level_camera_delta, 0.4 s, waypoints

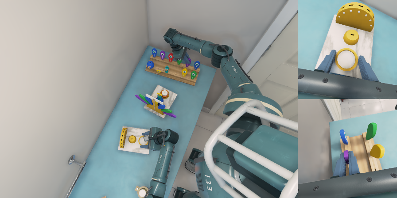R 189 1067 672, 53 82 -22, -35 -2 -94, 8. L -75 1130 216, -65 76 7, 12 1 99, 57. Base. Camera 1163, -4 93 37, 100 4 0

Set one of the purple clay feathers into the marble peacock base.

R501475500500500500492 L501503499500500500490
